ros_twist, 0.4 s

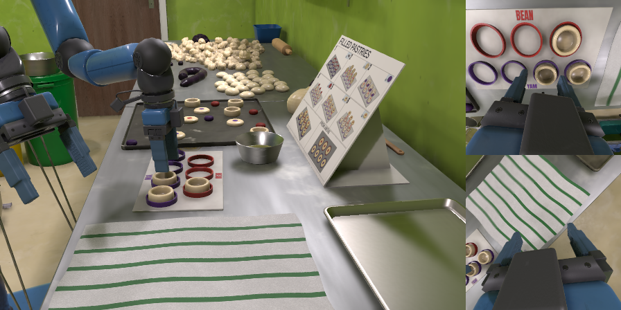R 394 -479 171, 50 -27 -82, -48 -88 0, 94. L 481 -132 60, 7 -1 -100, -12 -99 0, 63. Base. Camera 681 -1099 456, -5 93 -37, 100 5 -1

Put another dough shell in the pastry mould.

right_twist: {linear: {x: 0.000, y: 0.000, z: 0.000}, angular: {x: 0.00, y: 0.00, z: 0.00}}
right_gripper: {position: 0.094}
left_twist: {linear: {x: 0.105, y: 0.160, z: 0.058}, angular: {x: 0.00, y: 0.00, z: 0.00}}
left_gripper: {position: 0.063}
cmd_vel: {linear: {x: 0.000, y: 0.000}, angular: {z: 0.000}}
